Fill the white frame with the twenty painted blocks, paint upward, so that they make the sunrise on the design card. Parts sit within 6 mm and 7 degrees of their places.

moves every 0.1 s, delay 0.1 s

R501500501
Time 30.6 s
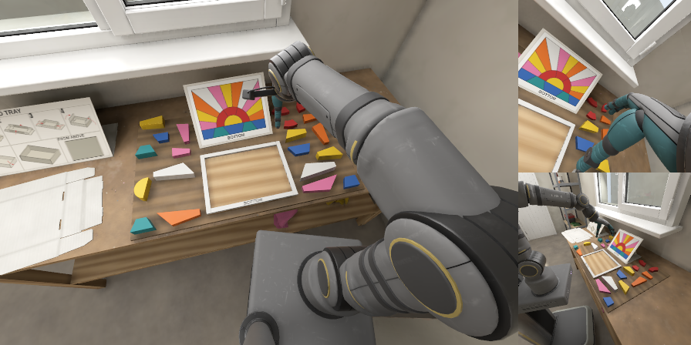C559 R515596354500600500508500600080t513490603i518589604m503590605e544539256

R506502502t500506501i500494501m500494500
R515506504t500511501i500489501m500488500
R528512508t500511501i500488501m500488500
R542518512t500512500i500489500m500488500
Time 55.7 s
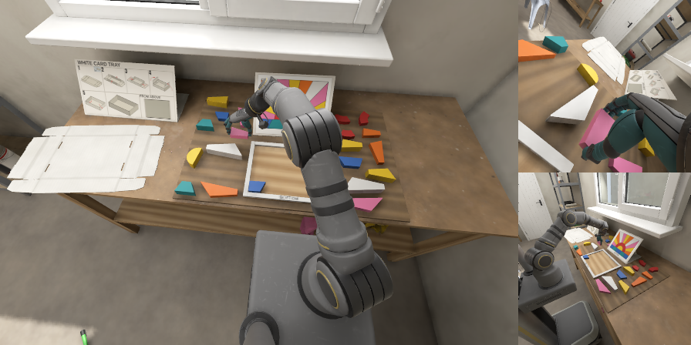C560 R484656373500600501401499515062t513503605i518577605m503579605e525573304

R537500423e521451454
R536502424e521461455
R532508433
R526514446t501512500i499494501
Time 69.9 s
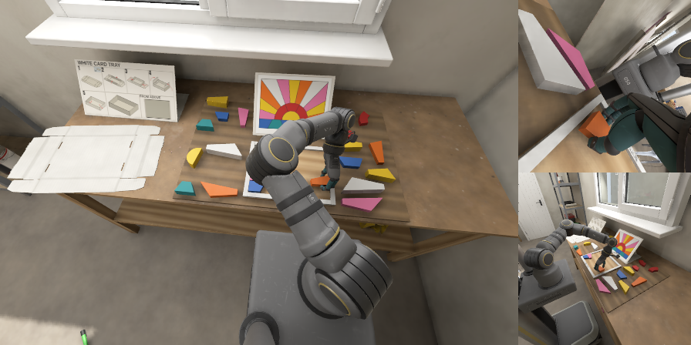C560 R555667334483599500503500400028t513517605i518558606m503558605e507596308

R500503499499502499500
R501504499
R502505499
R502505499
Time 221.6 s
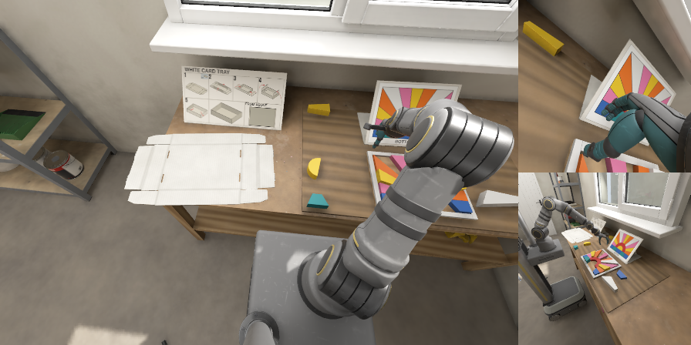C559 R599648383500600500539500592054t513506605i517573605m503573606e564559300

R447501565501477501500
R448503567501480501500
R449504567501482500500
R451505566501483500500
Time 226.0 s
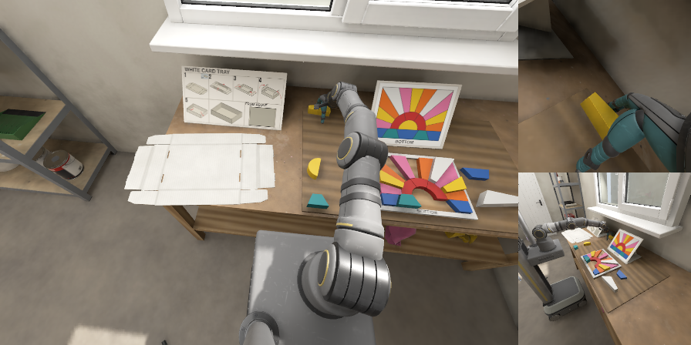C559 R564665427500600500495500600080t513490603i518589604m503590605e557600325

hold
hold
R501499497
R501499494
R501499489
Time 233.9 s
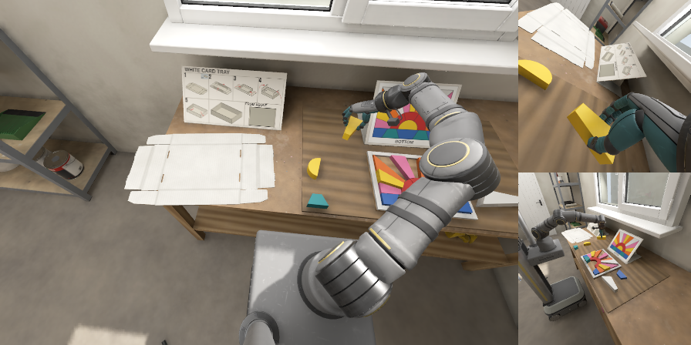C559 R581641385501600501413500549030t513516605i517558605m503560605e585578301

R501503497
hold
hold
hold
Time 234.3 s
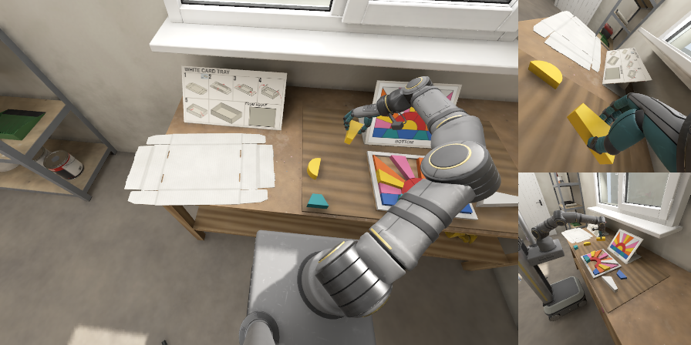C559 R582643384500600500412500547030t513516605i517558605m503560605e585579301

hold
B498493500
B494481500
B489467500
Rt500512498 B485456500
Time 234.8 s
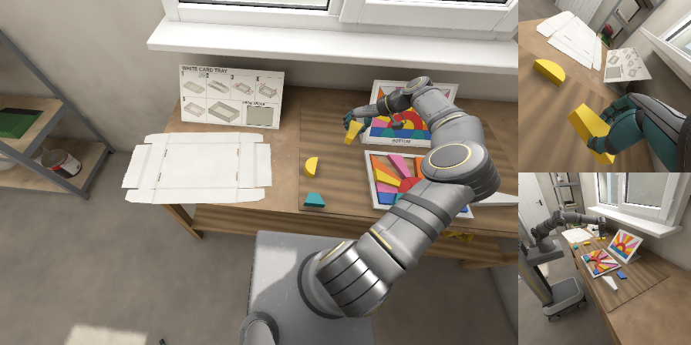C560 R590645373500600500412500548030t513516605i517558605m503560605e593581290

B482447500
B480442499
B479440499
B481443500
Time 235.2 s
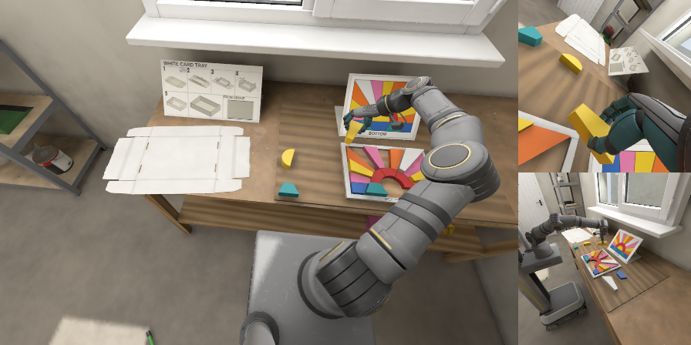C559 R594644377500600500412500548030t513516605i517558605m503560605e597580294

B483449500
B486459500
B490470500
B495484500
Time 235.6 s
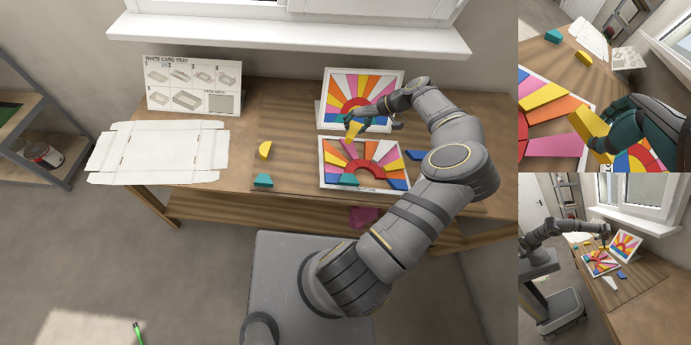C559 R586644380500600500412500548030t513516605i517558605m503560605e588581297

hold
hold
hold
hold
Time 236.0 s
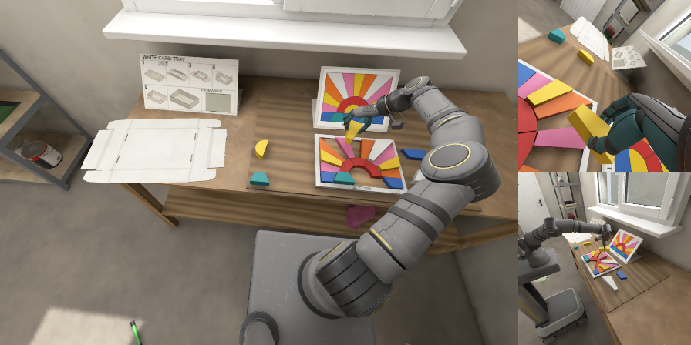C560 R582645380500600500412500548030t513516605i517558605m503560605e584581297

R504501498500495500500
R508503497500490500500
R514506495500482500500
R519510493500477500500
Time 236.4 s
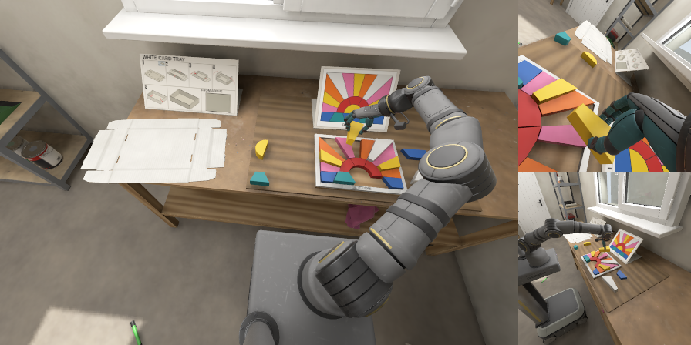C560 R584646380500600500408500539030t513516605i517558605m503560605e584585300

R520517492500475500500
R518523493500478500500
R511523495500485500500
R505519497
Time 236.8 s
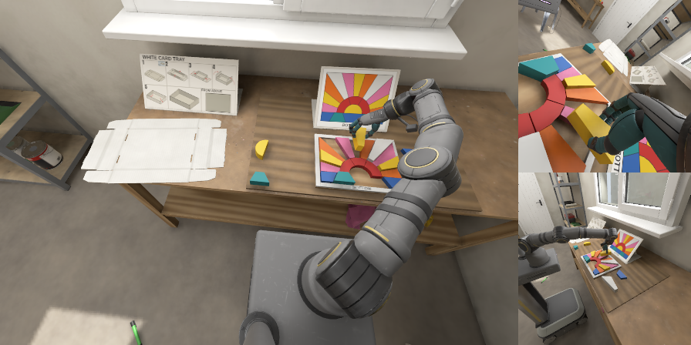C560 R590653377499600500401499514030t513516605i517558605m503560605e582598307

R501511499
hold
hold
hold
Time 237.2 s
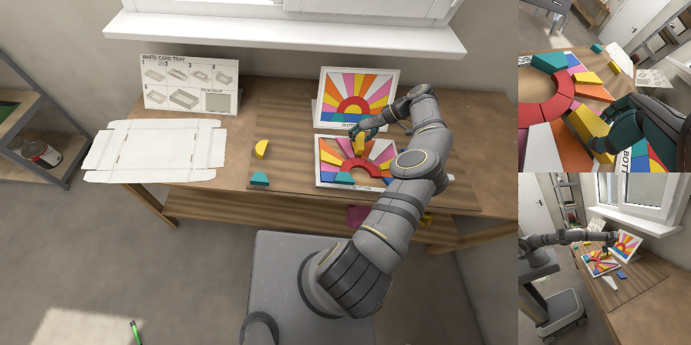C560 R590656377500600500401500512030t513516605i517558605m503560605e582600308

Rt499512498i500494499
hold
hold
hold
hold
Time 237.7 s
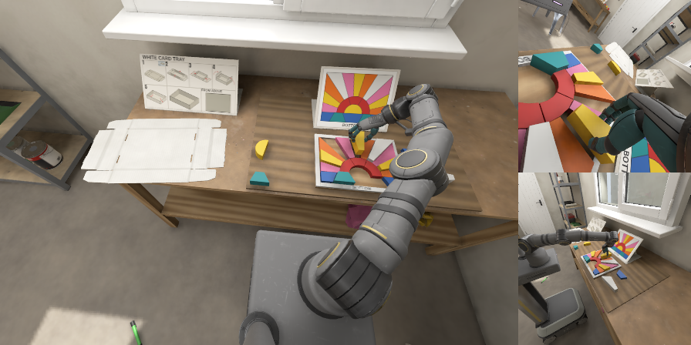C560 R590656377500600500401500512030t511516605i517558606m503561606e582600307

R500501499
R500502498501499499500t501512497m501495498
R501504498
R500505498
R500505497
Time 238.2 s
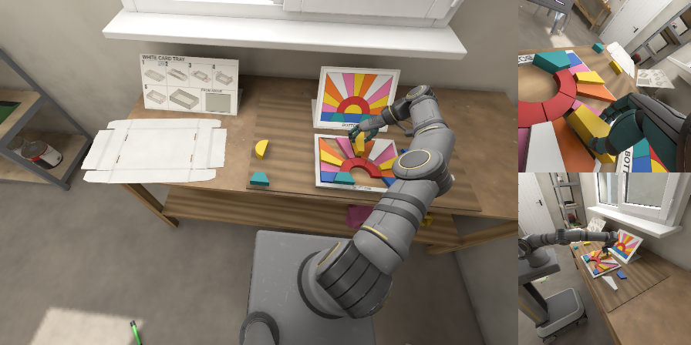C560 R590657376501600501401501511030t512517604i518558606m504561605e583599307

R499504496
R500503495
R500504496
R500505497t502512498i500493498
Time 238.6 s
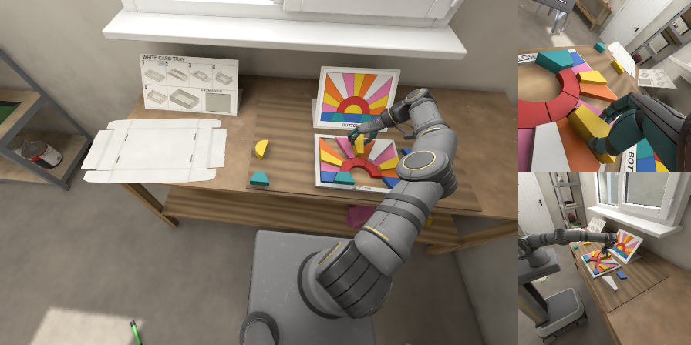C560 R590659375501600501401501511030t512517604i518558606m504561605e584597305

R500506499
R500506500
R500506500
R500504500
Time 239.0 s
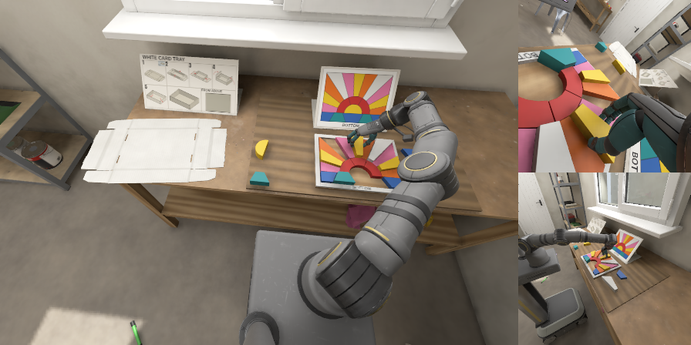C560 R590661375501600501401501511030t513516604i518558605m504560605e585598305

hold
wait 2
R500500500t501509499i500495499m500496499
Rt500503500i500498500m500499500
Rt500499500i500501500m500501500
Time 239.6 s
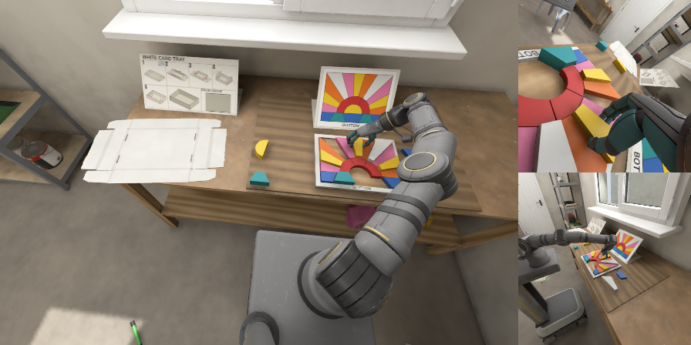C560 R590662375501600501401501511031t513516605i518558605m504560605e585599305

Rt500499500i500502500m500502500
Rt500498500i500502500m500502500
Rt500498500i500503500m500503500
Rt500496500i500504500m500503500
Rt500498500i500505500m500503500
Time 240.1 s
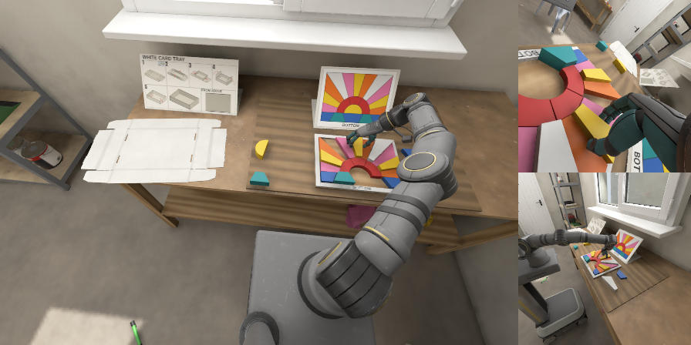C560 R590662375501600501401501511039t512512605i518563606m504564605e585599305

Rt500499500i500504500
hold
R500498500t500501500
R501490500
R504481499500503500500
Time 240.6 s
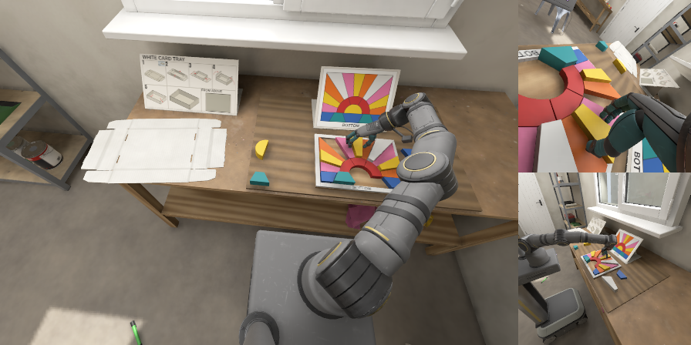C560 R590661375501600501401501511041t512512605i518566606m504566605e585598305

R517476498500513500500
R532477496499526500500
R546485495499537501500
R554492494500544501500
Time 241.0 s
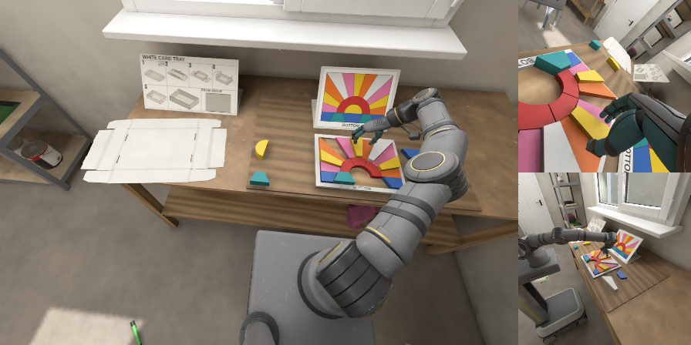C560 R597654374501600500404501529040t512513605i518566606m504566605e588593300

R558497494500547501500
R560499494500548500500
R560499494500548500500
R560500494500548500500
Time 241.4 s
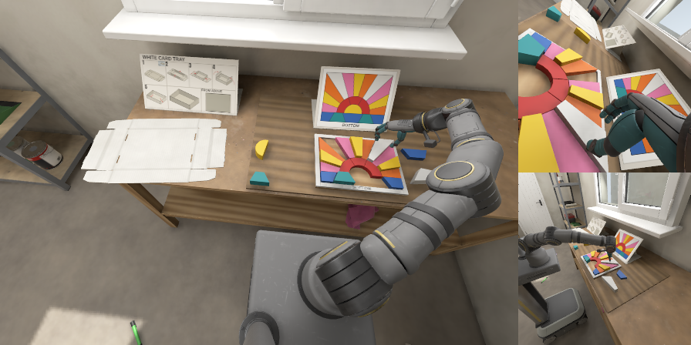C560 R616653372500600499433500575040t512513605i518566606m504566605e593589291

R559500494501547500500
R558502494501546500500
R552506495501542499500
R544510496500536499500
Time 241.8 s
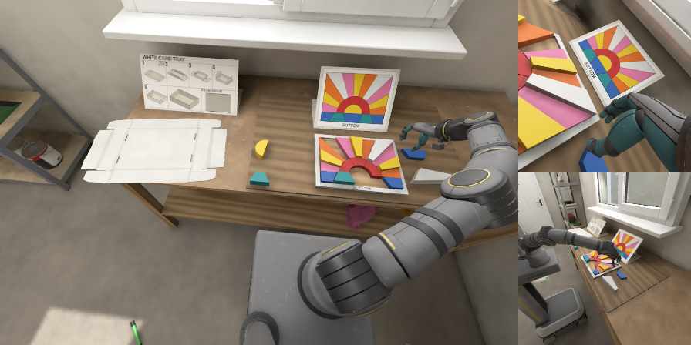C560 R636653370499600500482500598040t512513605i518566606m504566605e594588288

R529514498500524499500
R516516499500513499500
R506512500500505499500
hold
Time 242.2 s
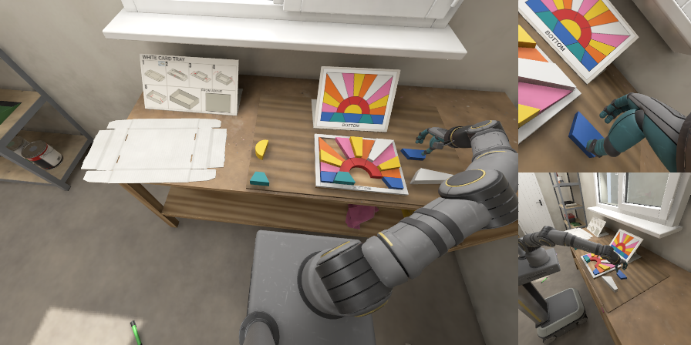C560 R646658369500600500511500599040t512513605i518566606m504566605e594589288

hold
R499500501500500500500
R500500501
hold
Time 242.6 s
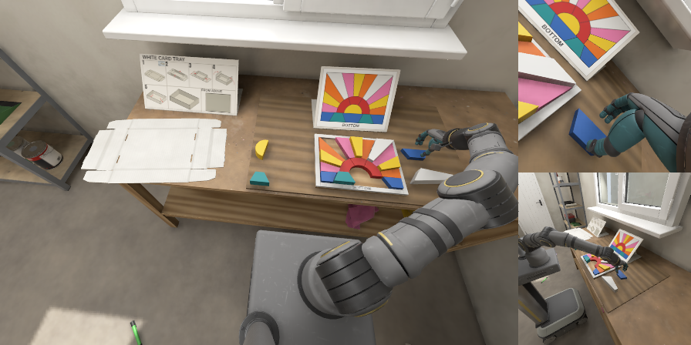C560 R646659369500600500511500599040t512513605i518566606m504566605e594590289

R500500500
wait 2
Rt500498500i500503500m500503500
R500501500t500495500i500505500m500505500
R500505500i500505500
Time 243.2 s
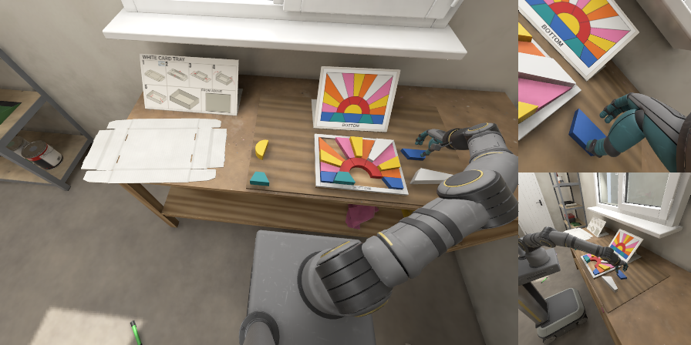C560 R646659369500600500511500599046t512510605i518569606m504569605e594590289

R500510500
R500515500
R500517500m500501500
R500516500
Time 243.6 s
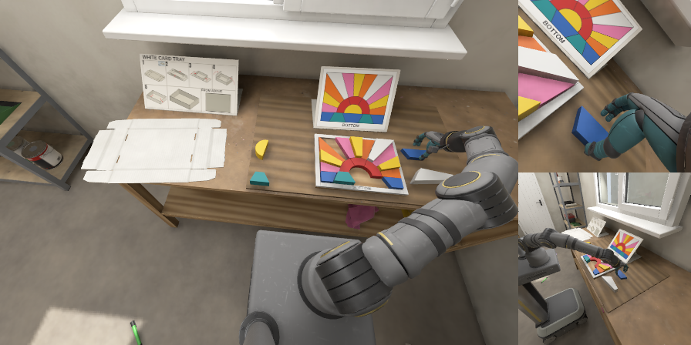C560 R646663369500600500511500599050t512508605i518571606m504571605e595592289

R500513501
hold
hold
hold
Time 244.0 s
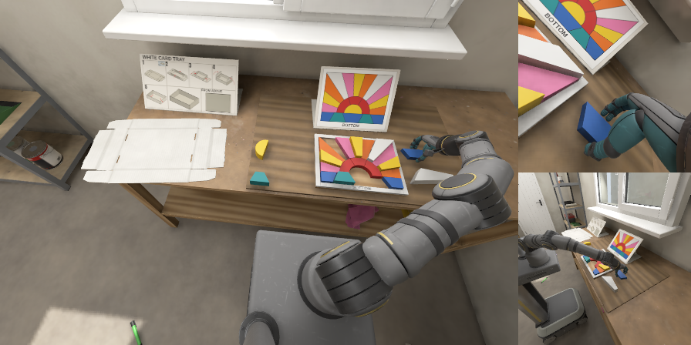C560 R646667369500600500511500599051t512508605i518571606m504571605e595594289

hold
Rt500505500i500495500m500495500
hold
Rm500495500
Rt500504500i500495500m500495500
Rt500504500i500495500m500495500
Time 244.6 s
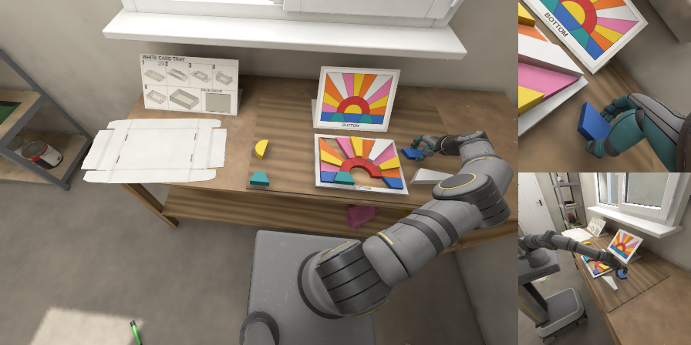C560 R646667369500600500511500599041t512512605i518566606m504566605e595594289

Rt500504500i500494500m500495500
Rt500499500i500494500m500495500
Rt500503500i500498500m500499500
Rt501508499i499496499m500499499
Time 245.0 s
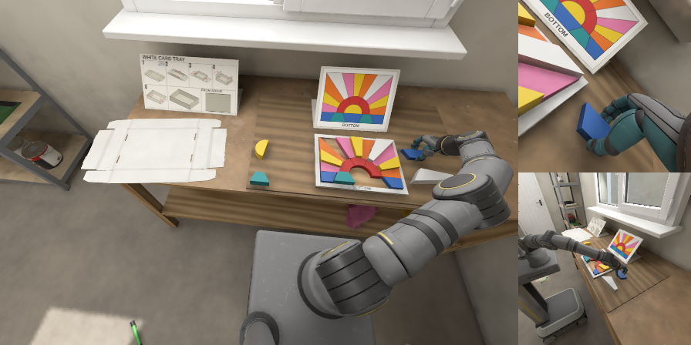C560 R646667369500600500511500599036t512512605i518561606m504562606e595594289

Rt501514498i499495499m500499499
R500495500
R500486500t501513498i500492498m500496499
R497473498t501512498i500491498m500495499
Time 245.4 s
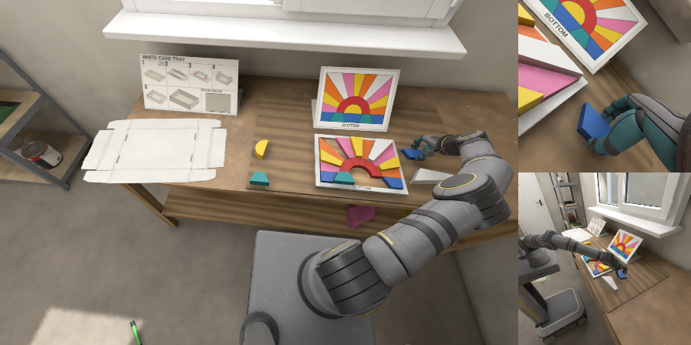C560 R647665369500600500511500599035t513515605i517562606m504563605e595593289

R491462495
R477460488
R458470479
R441484470
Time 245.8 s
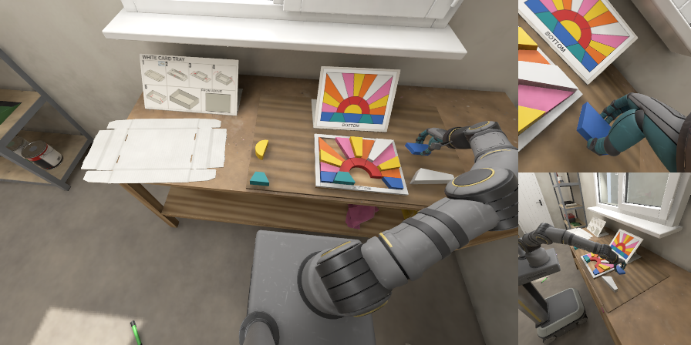C560 R638653364500600501511499599034t513515605i518562605m504562605e592579284

R431494465
R428498463
R427500463
R428501464
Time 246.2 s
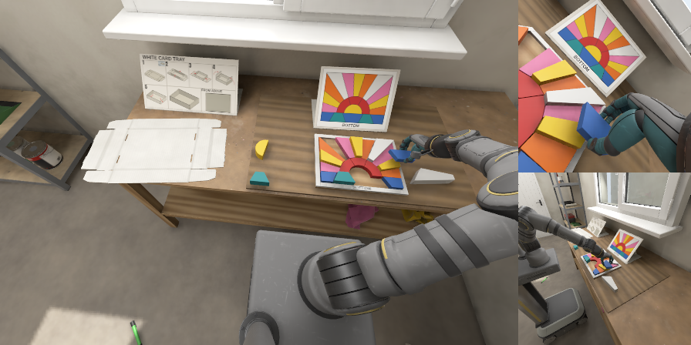C560 R614652352500600501511499599034t513515605i518562605m504562605e582562272

R429501464
R435503467
R443505471
R457508478
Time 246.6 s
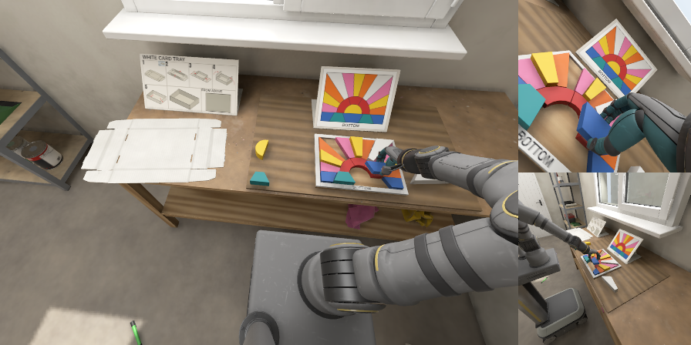C560 R594652343500600501511499599034t513515605i518562605m504562605e572553262

R473511487
R487510494500499501500
hold
R499502500
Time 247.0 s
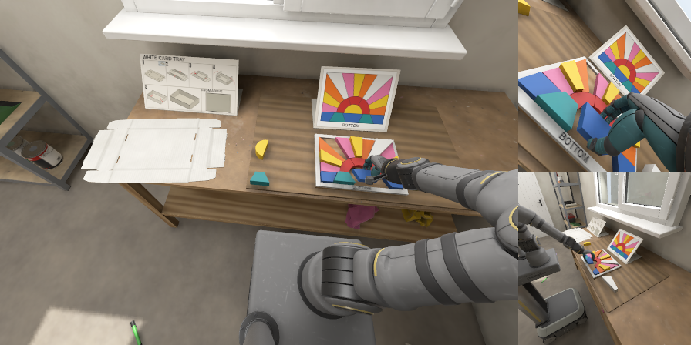C560 R587655339500600501511499599034t513515605i518562605m504562605e572553260

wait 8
Rt500512498
hold
hold
R501501501
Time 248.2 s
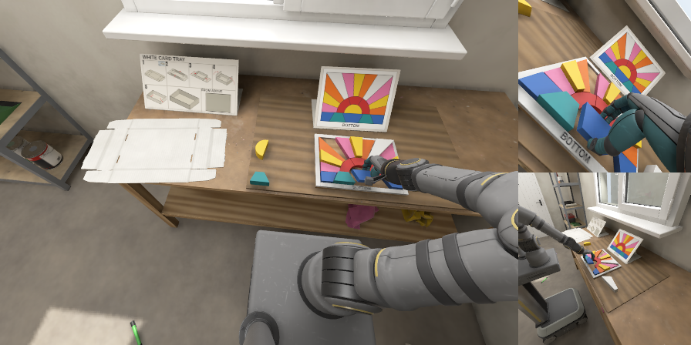C560 R587656339500600501510499599034t512515605i518562605m504562605e573553260

R500503501499499500500
R500505502
R500506501
R500506501500499500500
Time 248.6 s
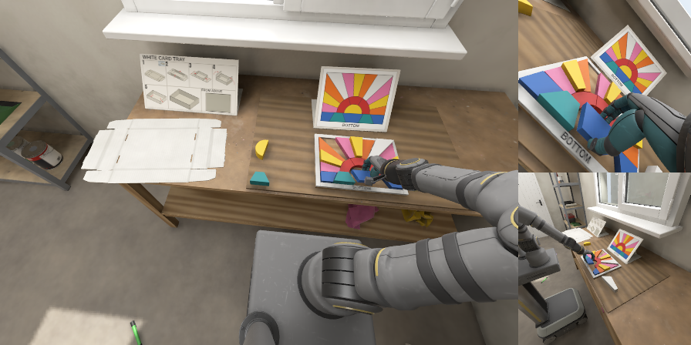C560 R587657339500600500509500600034t512515605i518562605m504562605e574553261

R500506500
R500506500
R500507500
R500507501
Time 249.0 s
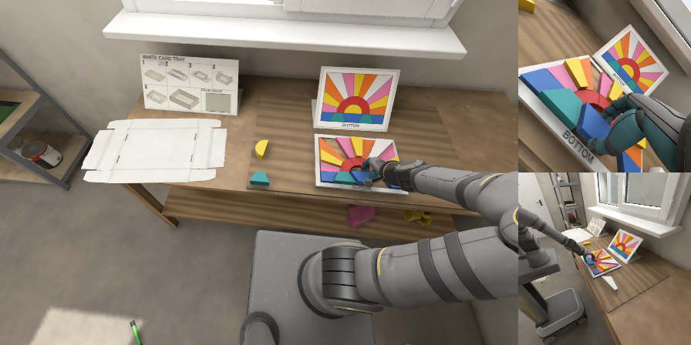C560 R587659339499600500509500600034t512515605i518562605m504562605e576555261

R500506501
R499506502
R499506502
R499506502
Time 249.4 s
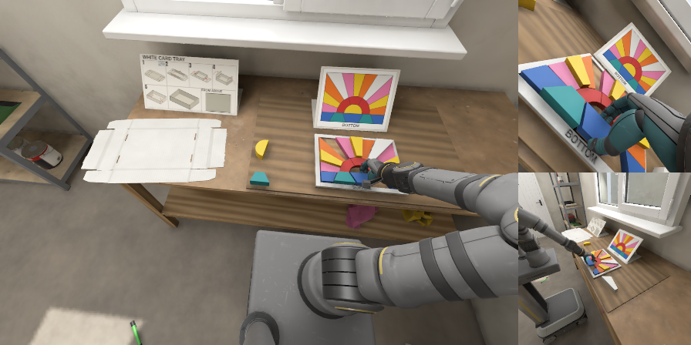C560 R587661339499600500509500600034t512515605i518562605m504562605e578556262

R499506501
R500506500
R500506500
R500504500
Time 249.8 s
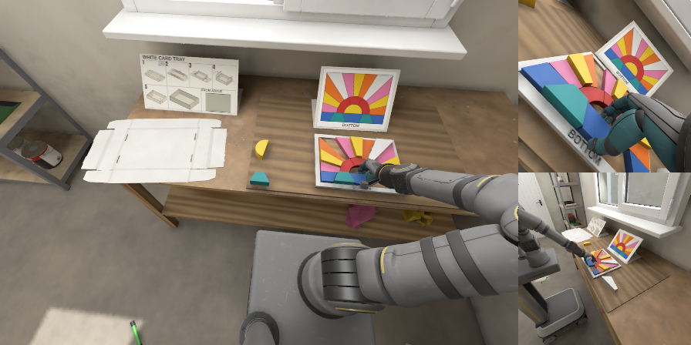C560 R587663340499600500509500600034t512515605i518562605m504562605e579558263

hold
R500501500
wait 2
Rt500509499i500494499m500497499
Rt500503500i500498500m500499500
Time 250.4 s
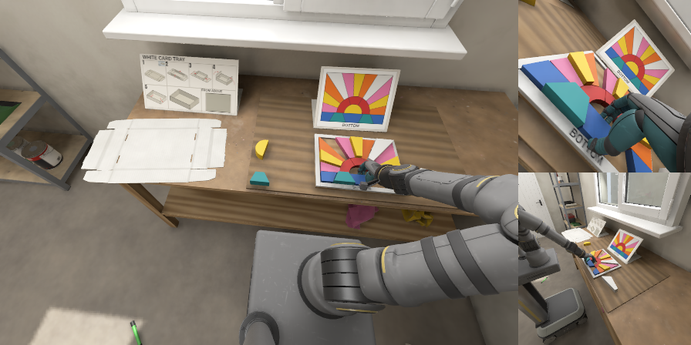C560 R587664340500600500509500600035t512515605i518562605m504562605e580558263

Rt500499500i500501500m500501500
Rt500498500i500501500m500501500
Rt500497500i500502500m500502500
Rt500497500i500502500m500502500
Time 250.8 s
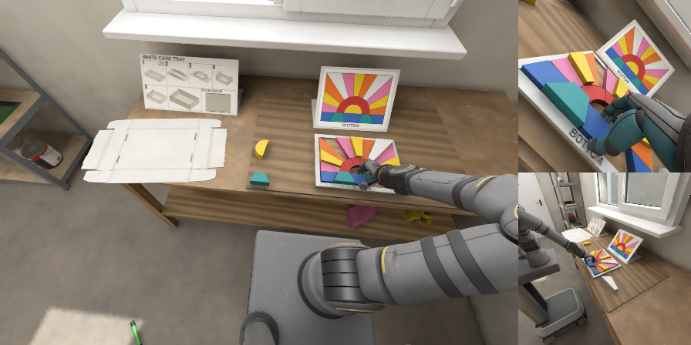C560 R587664340500600500509500600038t512514604i518565606m504565605e580558263

Rt500494500i500504500m500504500
Rt500493500
Rt500493500i500502500
Rt500494500
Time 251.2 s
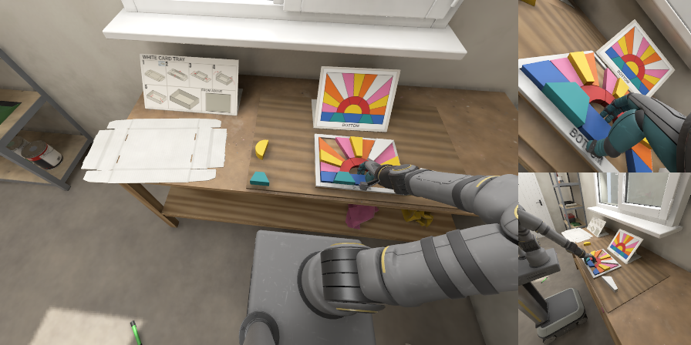C560 R587664340500600500509500600045t512510604i518568606m504568605e580558263

R500499500t500495500
R500489500
R498479501500499500500t500498500
R484470507500493500500t500503500i500501500
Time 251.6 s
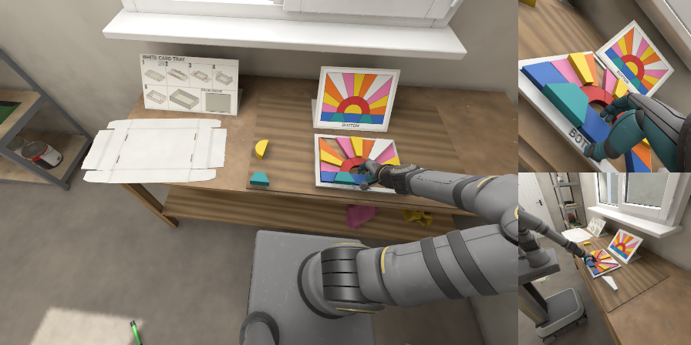C560 R587661340500600500508500600049t512506604i518568606m504568605e577556262

R466470514500484500500t500504500
R445478523500475500500
R430489528500469500500
R422496532500466500500
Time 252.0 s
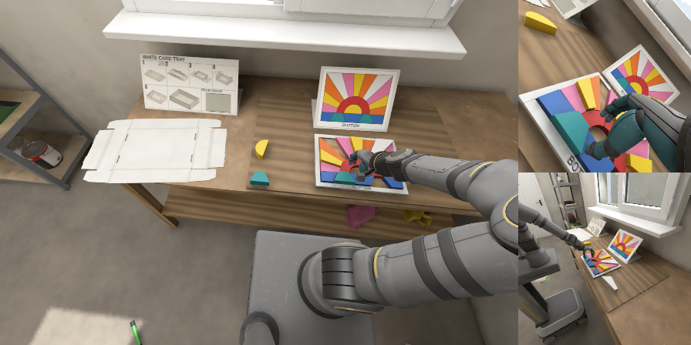C560 R571653346500600500484500599046t512509604i518568606m504568605e571552264

R419499532500464500500
R419500533500464501500
R418500532500464501500
R418500533500464501500
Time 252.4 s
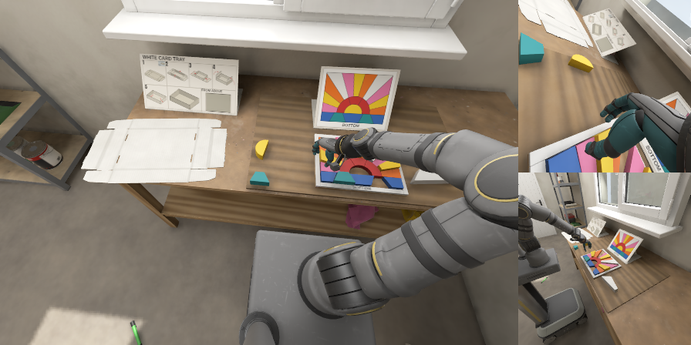C560 R544653357500600499445500584046t512510604i518568606m504568605e571555278

R418500532501464500500
R419500532501464500500
R421501531501465501500
R429506528500469501500
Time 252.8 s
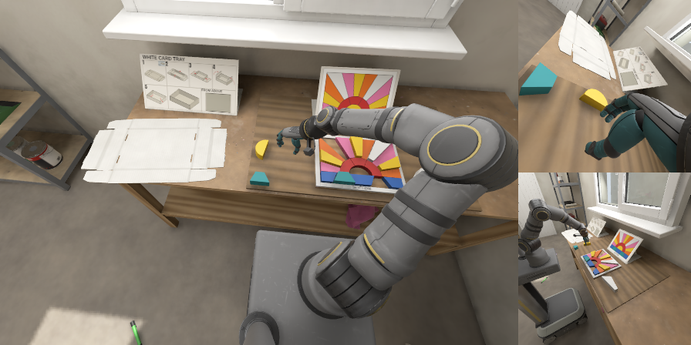C560 R513653369500600500413500549046t512510604i518568606m504568605e567563297

R441511524500474501500
R461516516500483500500
R478516509501490500500
R492512503
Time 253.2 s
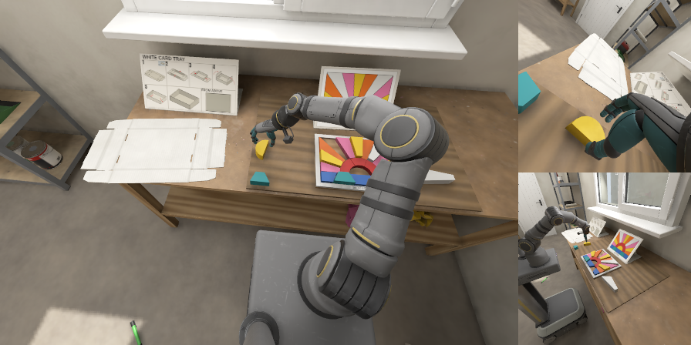C560 R500657374500600499405501531046t512510604i518568606m504568605e561574309

R498506501
hold
hold
hold
hold
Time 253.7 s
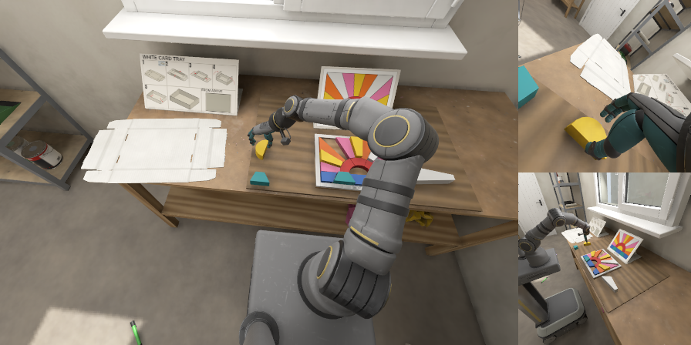C560 R499659375500600500405500530046t512510604i518568606m504568605e560575310

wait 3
R500505500t500498500i500502500m500503500
R500510500
R500513500i500502500
R501512500
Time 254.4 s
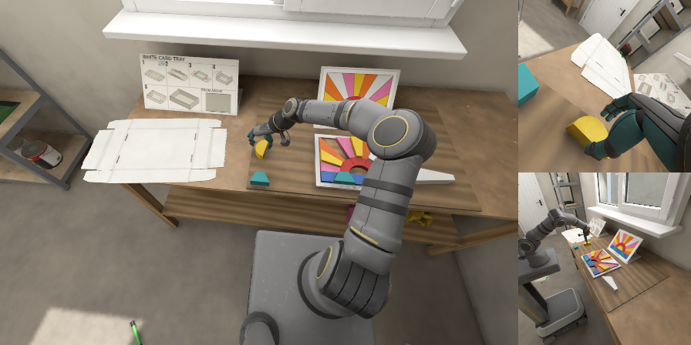C560 R499662375500600500405500530050t512508604i518570606m504571605e560576311

hold
R501504500
hold
hold
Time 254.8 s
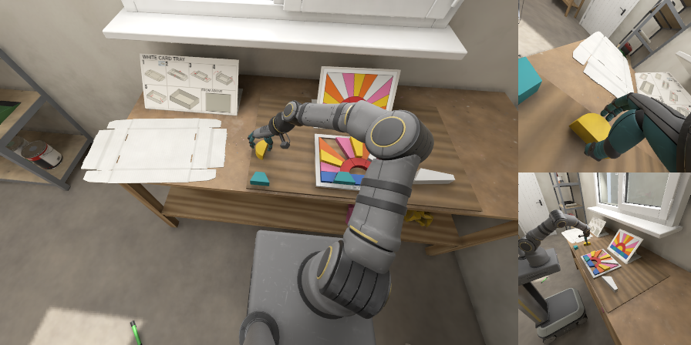C560 R499664375500600500405500530050t512508604i518571606m504571605e561578312

hold
Rt501503500i500498500m500497500
Rt501505500i500496500m500495500
Ri500496500m500495500
Rt500505500i500495500m500495500
Rt500504500i500495500m500495500
